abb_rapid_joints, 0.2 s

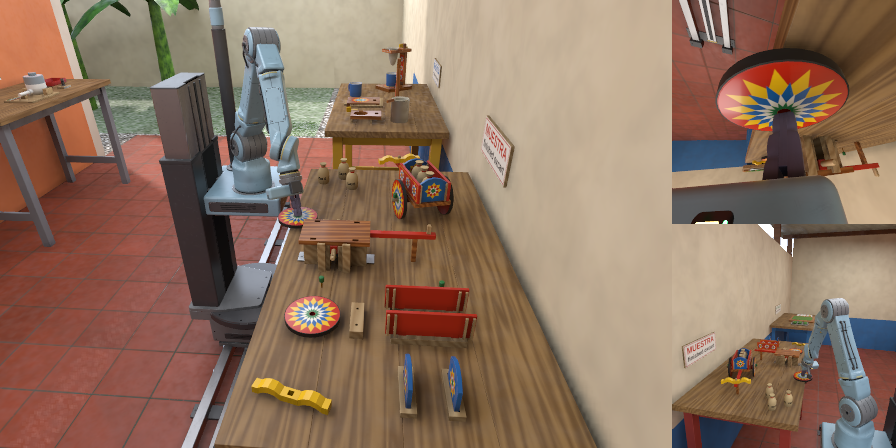R joints 48 22 -12 128 28 8 -29, 302 -391 32, 20 -35 -91, 87 50 0, 0. Torso joints 434. Base. Camera 515 -1509 637, -7 86 -50, 100 8 -1
MoveAbsJ [48.2,22.1,-11.6,128.1,28.4,8.2,-29.4], vmax, fine, tool0;
g_MoveTo 0.0;
Set_torso [433.8];
Set_base [0.0,0.0,0.0];

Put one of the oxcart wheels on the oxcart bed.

MoveAbsJ [48.3,22.4,-11.6,128.1,28.5,8.1,-29.4], vmax, fine, tool0;
